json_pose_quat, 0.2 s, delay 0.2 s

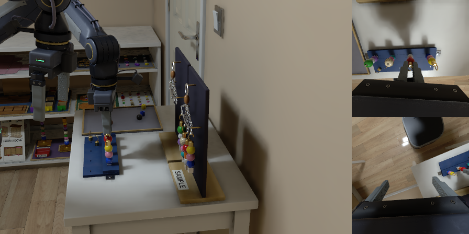R 377 -312 268, -11 2 -99, 30 95 -2, 110. L 485 -55 93, 0 0 -100, -13 -99 0, 11. Base. Camera 486 -1196 594, 15 91 -38, 99 -16 0
{"right": {"position": [0.377, -0.312, 0.268], "rotation": [0.058, -0.154, -0.986, 0.000], "gripper": 0.110}, "left": {"position": [0.485, -0.055, 0.093], "rotation": [0.001, -0.998, 0.065, 0.000], "gripper": 0.011}, "base": [0.000, 0.000, 0.000]}

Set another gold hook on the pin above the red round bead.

{"left": {"position": [0.485, -0.055, 0.092], "rotation": [0.002, -0.997, 0.074, 0.000], "gripper": 0.021}, "base": [0.000, 0.000, -0.001]}
